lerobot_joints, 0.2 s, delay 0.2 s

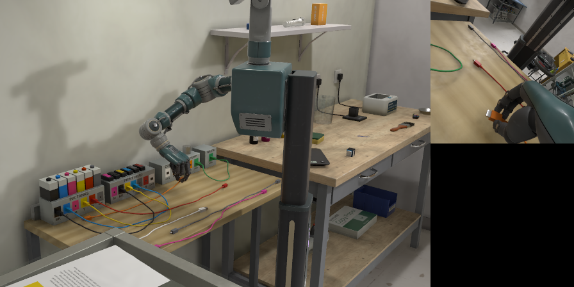R joints 73 34 -103 97 -72 88 68, 359 -94 54, -5 -9 -99, -99 11 4, 8, tips 15 35 124, 24 59 126, 5 56 125, -10 40 59, -21 40 53. Torso joints 800. Base. Camera -288 1610 746, 28 -92 -29, -96 -29 2
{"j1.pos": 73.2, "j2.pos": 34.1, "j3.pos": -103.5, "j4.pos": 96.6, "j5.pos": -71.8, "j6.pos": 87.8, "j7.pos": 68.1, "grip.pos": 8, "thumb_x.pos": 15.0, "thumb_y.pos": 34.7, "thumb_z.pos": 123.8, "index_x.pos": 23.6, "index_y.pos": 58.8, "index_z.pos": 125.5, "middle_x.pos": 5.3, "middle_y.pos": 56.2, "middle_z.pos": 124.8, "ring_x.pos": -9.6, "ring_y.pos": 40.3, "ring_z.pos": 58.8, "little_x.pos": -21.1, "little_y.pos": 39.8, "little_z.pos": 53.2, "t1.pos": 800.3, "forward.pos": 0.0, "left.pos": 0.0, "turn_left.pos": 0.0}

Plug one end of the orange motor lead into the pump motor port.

{"j1.pos": 74.1, "j2.pos": 48.8, "j3.pos": -108.3, "j4.pos": 112.4, "j5.pos": -80.0, "j6.pos": 91.3, "j7.pos": 59.9, "grip.pos": 0, "thumb_x.pos": 17.7, "thumb_y.pos": 56.7, "thumb_z.pos": 116.2, "index_x.pos": 21.6, "index_y.pos": 46.8, "index_z.pos": 121.5, "middle_x.pos": 5.2, "middle_y.pos": 46.2, "middle_z.pos": 120.8, "ring_x.pos": -10.2, "ring_y.pos": 41.3, "ring_z.pos": 56.6, "little_x.pos": -21.0, "little_y.pos": 40.9, "little_z.pos": 51.8, "t1.pos": 800.3, "forward.pos": 0.0, "left.pos": -0.1, "turn_left.pos": 0.0}
